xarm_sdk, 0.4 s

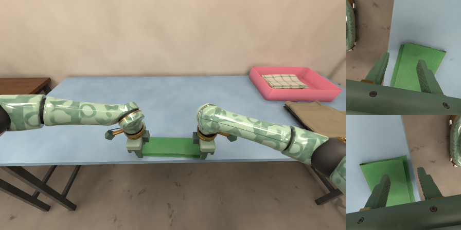R 500 -120 48, 11 -2 -99, -99 1 -11, 50. L 509 130 48, 12 -1 -99, 99 -1 12, 50. Base. Head 0 42. Camera 161 0 551, 74 0 -67, 0 -100 0
right.set_servo_cartesian([499.9, -119.6, 48.1, -173.8, -1.2, -90.6])
right.set_gripper_position(383)
left.set_servo_cartesian([508.8, 129.9, 48.0, 173.3, 0.7, 89.3])
left.set_gripper_position(389)
base.move(0.0, 0.0, 0.0)
head.move(-0.1, 42.1)

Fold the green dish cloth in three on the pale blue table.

right.set_servo_cartesian([501.4, -119.8, 62.3, -175.8, -1.2, -90.2])
left.set_servo_cartesian([508.0, 129.0, 61.9, 175.3, 0.7, 89.7])
head.move(-0.1, 41.9)
